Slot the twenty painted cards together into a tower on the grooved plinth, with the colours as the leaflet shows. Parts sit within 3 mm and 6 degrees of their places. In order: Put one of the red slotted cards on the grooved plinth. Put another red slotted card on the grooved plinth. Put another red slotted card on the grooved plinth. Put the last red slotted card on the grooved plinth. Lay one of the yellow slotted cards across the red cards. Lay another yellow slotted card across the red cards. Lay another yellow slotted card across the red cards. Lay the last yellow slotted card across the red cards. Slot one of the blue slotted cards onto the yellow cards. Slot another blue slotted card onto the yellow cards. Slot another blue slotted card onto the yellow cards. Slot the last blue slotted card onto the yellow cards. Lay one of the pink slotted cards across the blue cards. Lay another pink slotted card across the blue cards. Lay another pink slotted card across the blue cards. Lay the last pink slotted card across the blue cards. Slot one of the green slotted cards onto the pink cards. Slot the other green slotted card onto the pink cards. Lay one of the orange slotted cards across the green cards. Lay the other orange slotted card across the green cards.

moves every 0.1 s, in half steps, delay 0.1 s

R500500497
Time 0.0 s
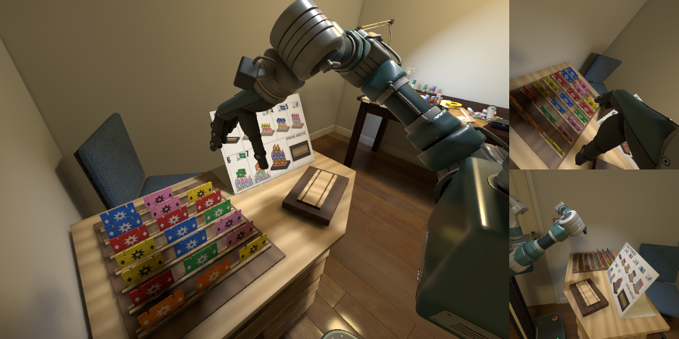C534 R495557345500600499419500558096t515488623i521606624m504606625r487607622l472604602e565523397

hold
Ri501500500r500489501l500498501
Ri502500500m501500500r500458494l502476507
Rm502500500r502436467l506446496
Rm502500500r503448447l507438468
Ri501500500r502476456l504462454
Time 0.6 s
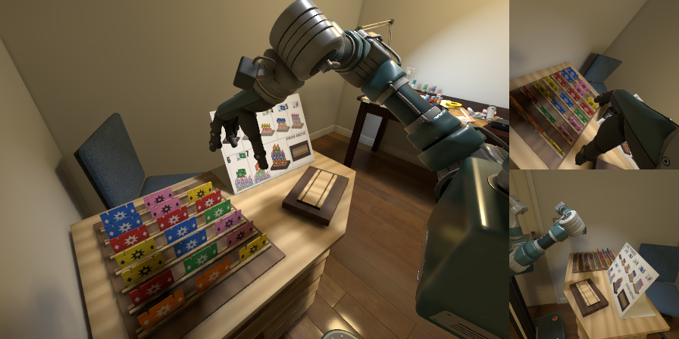C534 R495557345500600499419500558096t515488623i523605624m505606625r488564614l474578609e565523397

Rl502488462
Rl500500484
Ri500498501r500501495l501500494
Rt500506501i500491501m500494500
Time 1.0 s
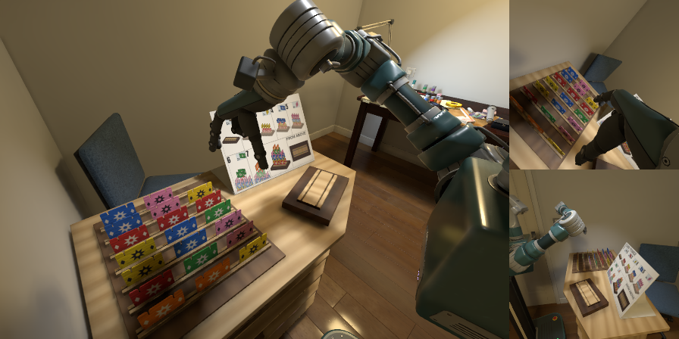C534 R495557345500600499419500558096t515488623i524605624m506606625r490540570l478538561e565523397

R499502499t500511501i500486501m500488500
Rt500511501i500488500m500488500r500500499
Rt500513500i500490499m500488500
Rt500513500i500489500m500488500
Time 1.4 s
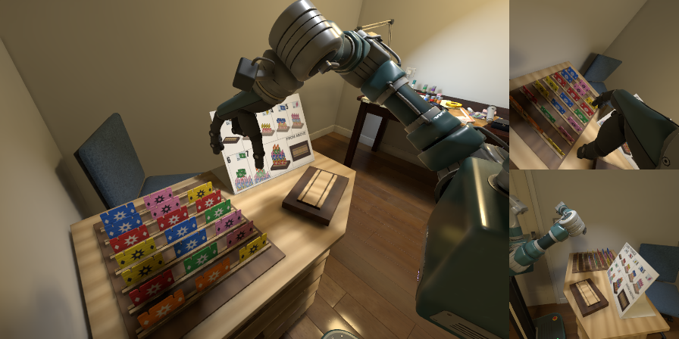C534 R494557346500600499419500558081t515498624i524592626m506596625r490540566l479539559e565523397

Rt500513500i500488500m500488500
Rt500513500i500487500m500488500
Rt500511500i500488500m500488500
Rt500510500i500488500m500488500
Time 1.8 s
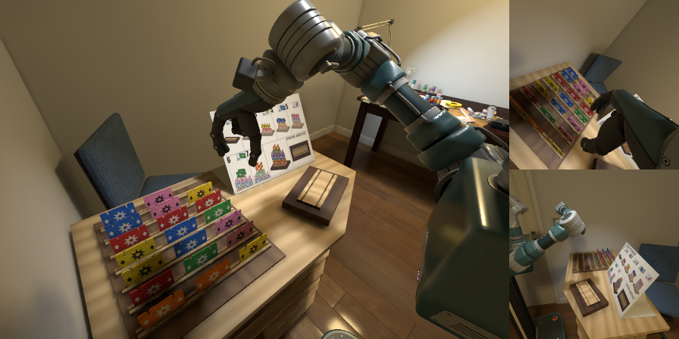C534 R494557346500600499419500558052t515513624i524578625m506582625r490540566l479539559e565523397

R501500496t500509500i500488500m500488500
Rt500509500i500495500m500489500
Rt500509500i500496500m500495500
R501498496t500503500m500496500
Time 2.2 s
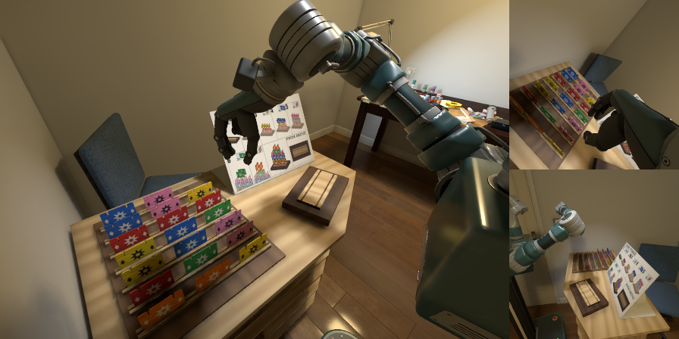C534 R494557345500600499419500558026t515524624i524564625m506567626r490540566l479539559e565523397

Rt500504500
Rt500503499i500498499m500497499r500500499
R500502494t500502500i500499500m500499500
R497506489494500500500t500501500
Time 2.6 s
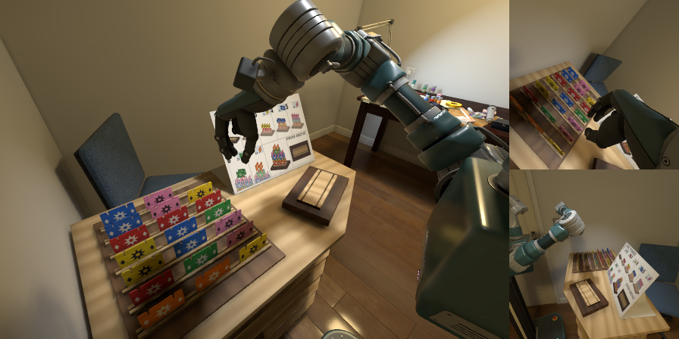C534 R495557345500600499419500558016t515531624i524562625m506562625r490540566l479539559e565523396

R496510482487502502500e500504503
R496514473480502500500e501504504
R497516466475504500500e500508506
R495520459467506502500e499512507
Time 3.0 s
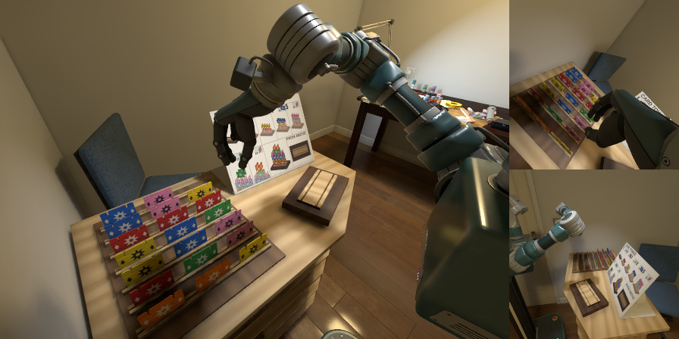C534 R494559342499600490419505559016t515531624i524562625m506562626r490540566l479539559e565524397

R495522451460508500500e499512507
R494520443455510497500e497514509
R495518436448512496500e497516509
R495514431442516493500e499518510
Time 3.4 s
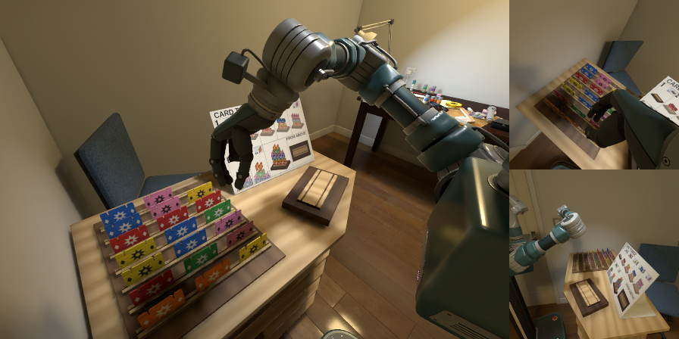C534 R492563329498591458424526559016t515531624i524562625m506562626r490540566l479539559e564527399

R497508429435522489500e497522511
R497498426428526485500e497522511
R495490428423530481500e499524513
R490482434421534475500e499526513
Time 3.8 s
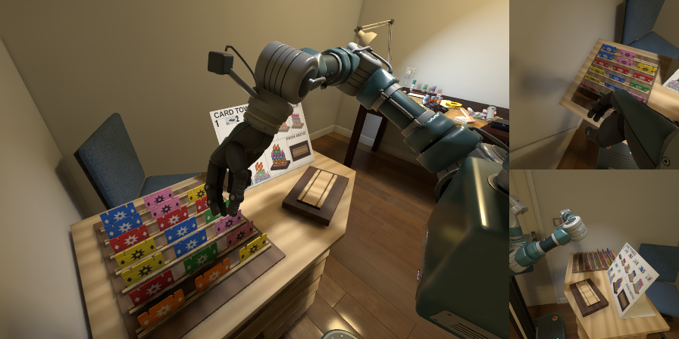C534 R491563312494559420437561549016t515531624i524562625m506562626r490540566l479539559e564531401

R484472442416538468500e499526513
R478464453412542464500e500528514
R473458468409544458500e500530514
R465456485406546453500e500532514
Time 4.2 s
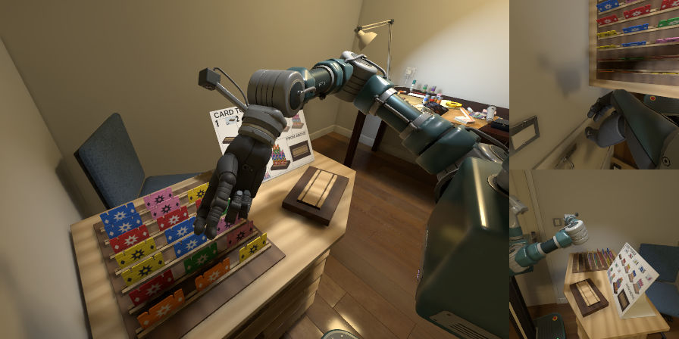C534 R486554300475504403467593512016t515531624i524562625m506562626r490540566l479539559e564536403

R453458505403548447500e500532514
R445462522402550443500
R439472541401550441500
R435484560398550441500
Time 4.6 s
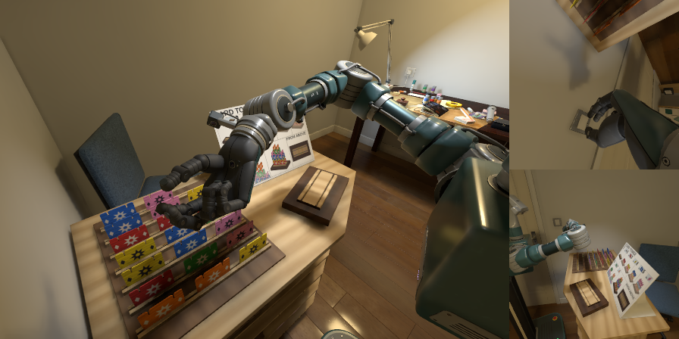C534 R475545303440463429496590457016t515531624i524562625m506562626r490540566l479539559e564540405

R433498580398552441500
R431510595396552443500
R433520608394554446500e499530507
R436532619394558448500
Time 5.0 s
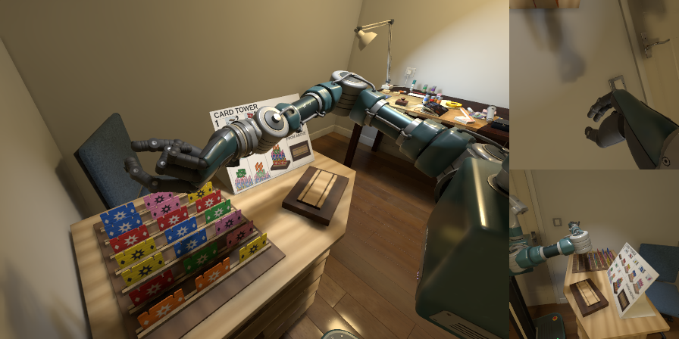C534 R457544326405470498494524403016t515531624i524562625m506562626r490540566l479539559e564548407

R443542626394562454500e493526501
R454554629395564458500e492526500
R467562628398566461500e493520499
R482566618402568465500e489520494
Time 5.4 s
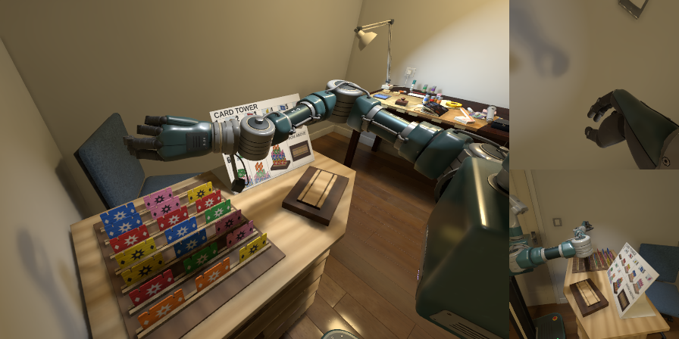C534 R447555353411516542455464418016t515531624i524562625m506562626r490540566l479539559e563552408

R498570602411568471500e487518493
R509572585419566474500e486516492
R519570569426562475500e484514490
R527566552435560475500e490510493
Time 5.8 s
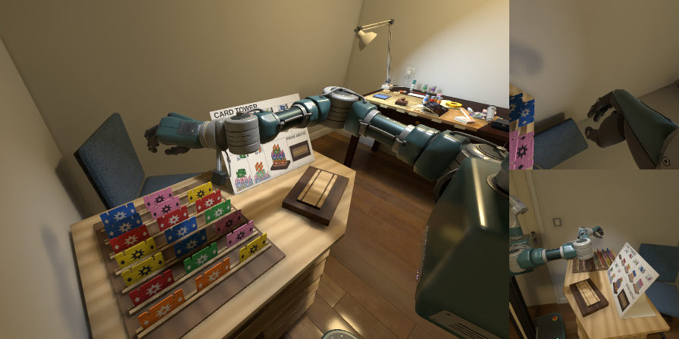C534 R447573377445568549419444486016t515531624i524562625m506562626r490540566l479539559e561556407

R534560539442556476500e490510493
R536556527449552478500e489510492
R537550517456546479500e489506492
R537540508464540479500
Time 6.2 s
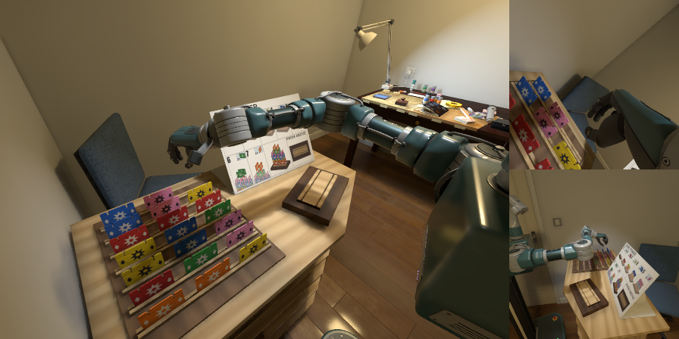C534 R456590386479595524418469549016t515531624i524562625m506562626r490540566l479539559e559558405

R534532503470536482500
R528526500476530485500
R524520498482524487500e496500496
R520514497487518490500
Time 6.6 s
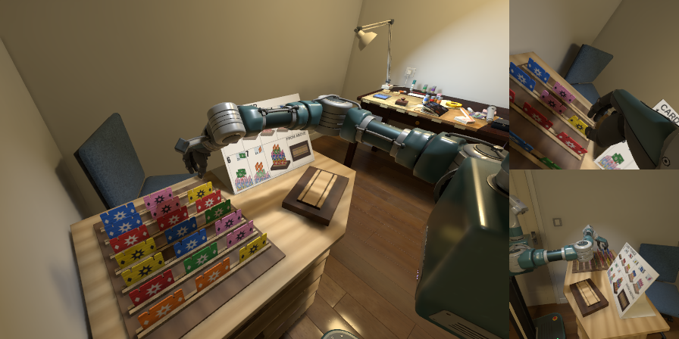C534 R463597387494600507430490571016t515531624i524562625m506562626r490540566l479539559e557561405

R514508497491512492500
R507504496
R503502497499502499500
hold
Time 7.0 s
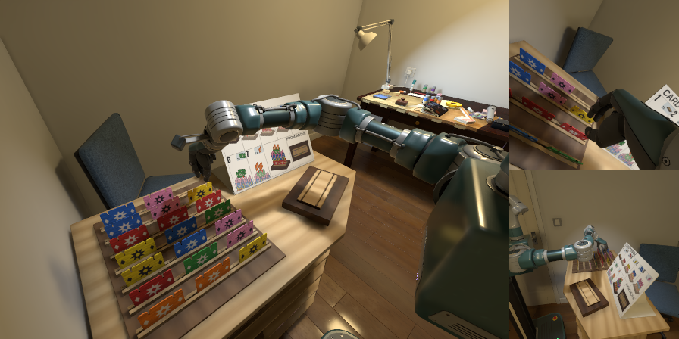C534 R466599386500600500437500577016t515531624i524562625m506562626r490540566l479539559e557560404

R500498497
hold
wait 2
R501500499
R503500500 B500501500
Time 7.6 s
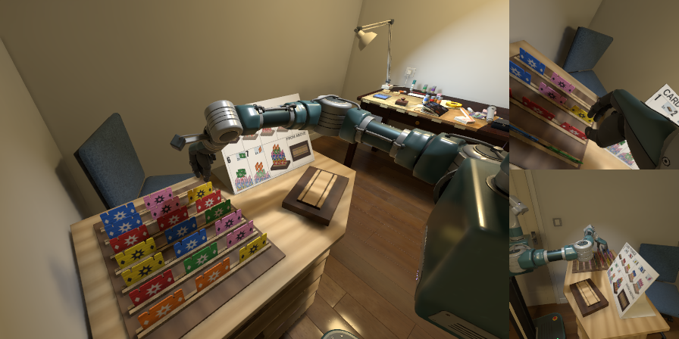C534 R466599386500600500437500578016t515531624i524562625m506562626r490540566l479539559e557560404

R506500503 B500502501
R506498503 B500503502
R506498506 B500504502
R509498508 B500505502
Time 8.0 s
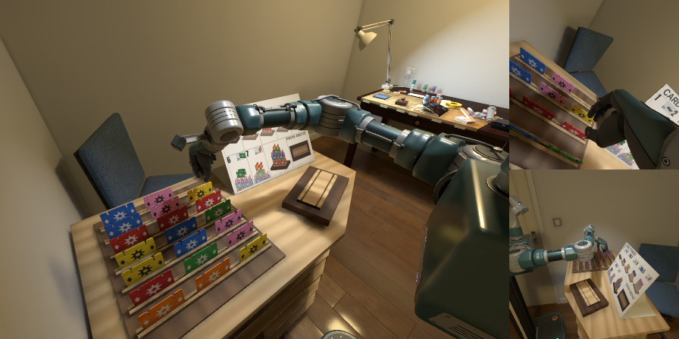C534 R466599386500600500437500577016t515531624i524562625m506562626r490540566l479539559e557560404

R511500511500502500500 B500505502
R513500513 B500506503
R513500516 B501507504
R514498517500502500500 B501508504
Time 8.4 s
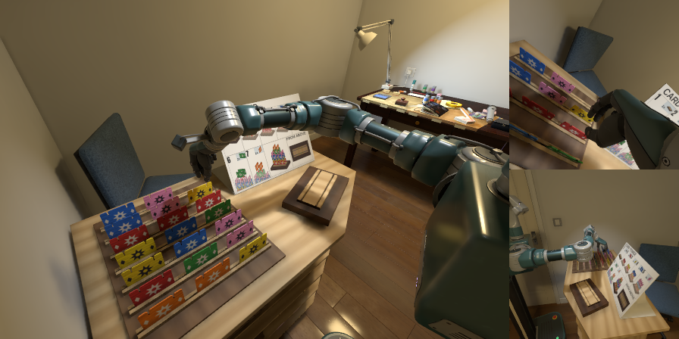C534 R467599387500600500437500577016t515531624i524562625m506562626r490540566l479539559e557561404

R514498517 B500508504
R518498519500502500500 B500509504
R521498521 B500510505
R519500523501502499500 B500511505
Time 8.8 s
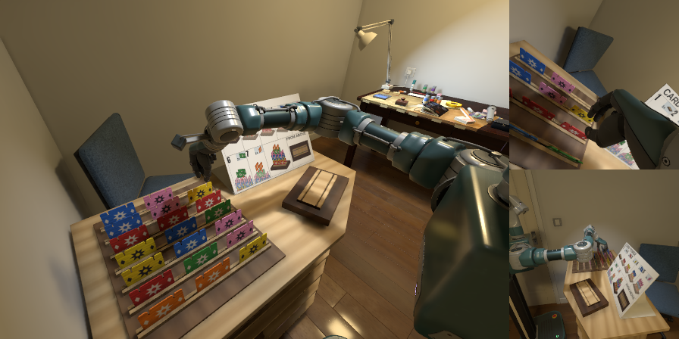C534 R467599386500600500437500577016t515531624i524562625m506562626r490540566l479539559e558561404

R521500524 B500511505
R522498526500502500500e524494516 B501512506
R523498530500504500500 B501513506
R523500530 B500513506
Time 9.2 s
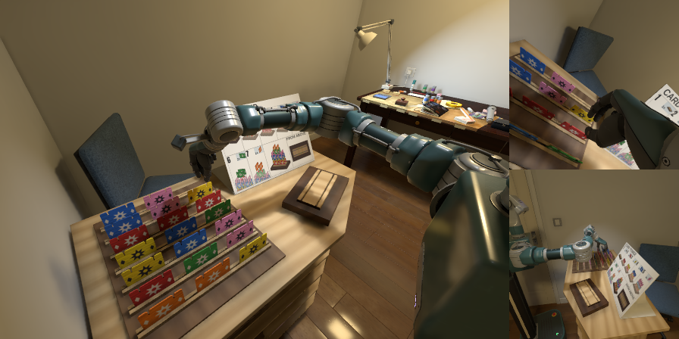C534 R466599387500600500437500577016t515531624i524562625m506562626r490540566l479539559e558561403

R526500531500502500500 B500514507
R528498531500502500500 B500514507
R527498532500504500500 B501515507
R528500534 B501515507
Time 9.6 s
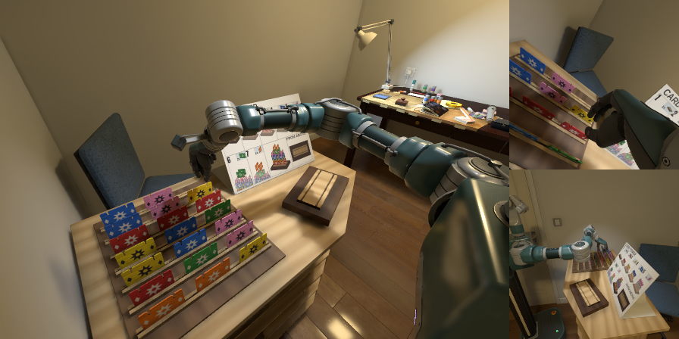C534 R467599386500600500437500577016t515531624i524562625m506562626r490540566l479539559e559561401

R529500536500504500500 B501516507
R530500537 B500516508
R530498537502502499500 B500516508
R531498536502504499500e537494516 B500516508
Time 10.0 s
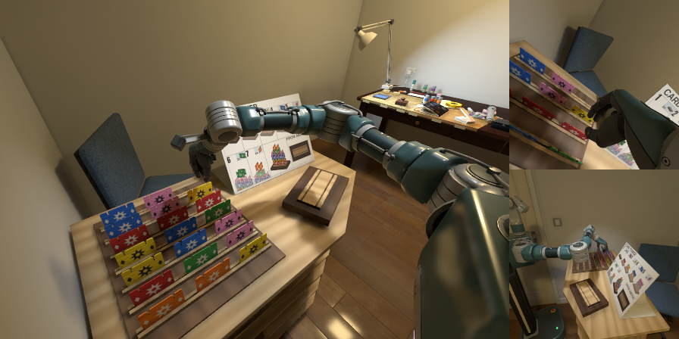C534 R466599386500600500437500577016t515531624i524562625m506562626r490540566l479539559e560563398

R531498537500504500500e540496516 B501517508
R532498538 B501517508
R530498540500504500500 B500517508
R532500539 B500517508
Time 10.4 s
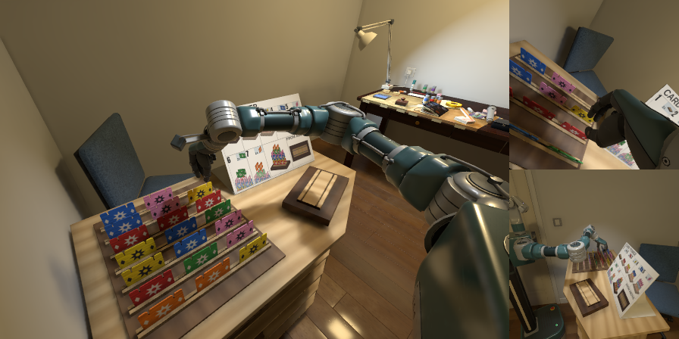C534 R466599386500600500437500577016t515531624i524562625m506562626r490540566l479539559e561562395

R533500538500504500500 B500517508
R532500541 B501517508
R532498541500504500500 B501518509
R531498539 B501518509
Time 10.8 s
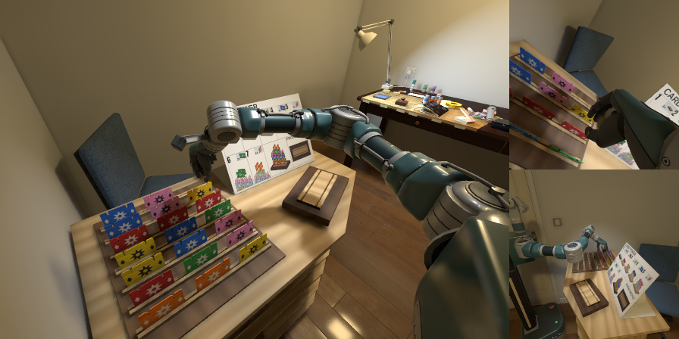C534 R467599387500600499437500578016t515531624i524562625m506562626r490540566l479539559e562563390

R531498537502502499500 B500517508
R532498539502504499500e539496508 B500517508
R532498539500504500500 B500517508
R530498537500504500500 B501516508
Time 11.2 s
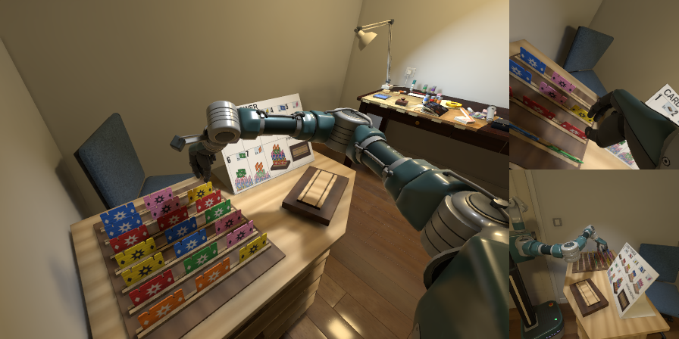C534 R466599386500600500437500578016t515531624i524562625m506562626r490540566l479539559e563563386

R530500538 B501516507
R530498538500502500500 B501516507
R529498534500504500500 B500516507
R527498532 B500515508
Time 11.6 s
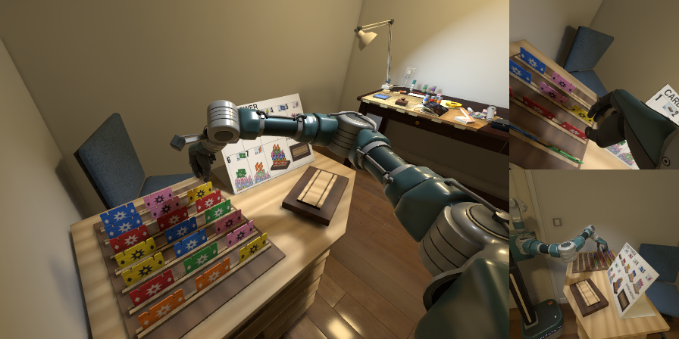C534 R466599386500600500437500578016t515531624i524562625m506562626r490540566l479539559e564564379

R528498534 B500515508
R527498532500502500500 B501514507
R526500531500504500500 B501514506
R524500529 B501513506
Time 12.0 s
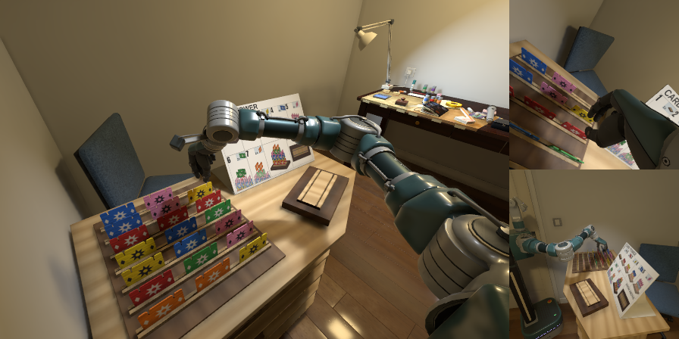C534 R466599386500600499437501577016t515531624i524562625m506562626r490540566l479539559e564564375

R523498528501502502500 B500512506
R522496526501502502500 B500512506
R521498525502502499500 B500511505
R520498523 B500511505
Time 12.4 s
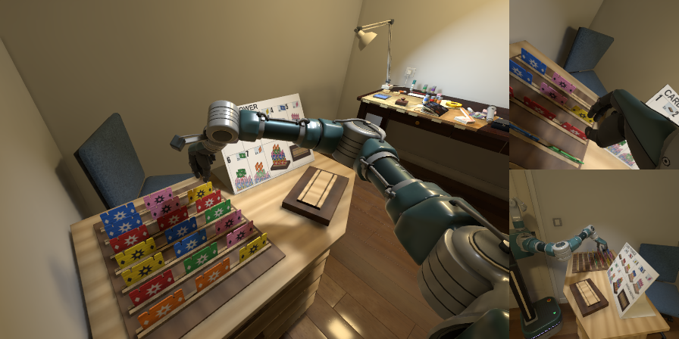C534 R466599386500600500436500577016t515531624i524562625m506562626r490540566l479539559e565565371

R518498521500502500500 B500510505
R519498519500504500500 B501509505
R516498518 B501508504
R513500518e515494498 B500508503
